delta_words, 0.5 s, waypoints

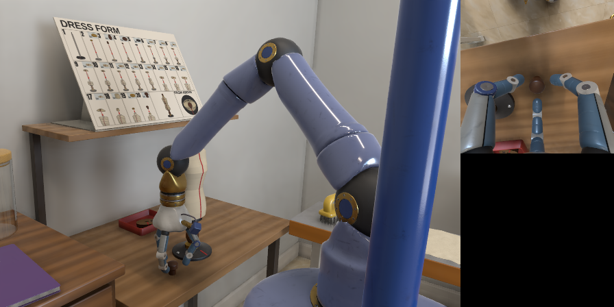R -125 458 845, 0 100 -1, -97 -1 -23, 50, tips 0 -33 147, 28 16 146, -28 17 146. Base. Camera 492, 1 21 98, 100 -4 0

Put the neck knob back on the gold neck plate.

R down 9 tipaway 0 close 1t500503500i498499500m502499500 B500500500
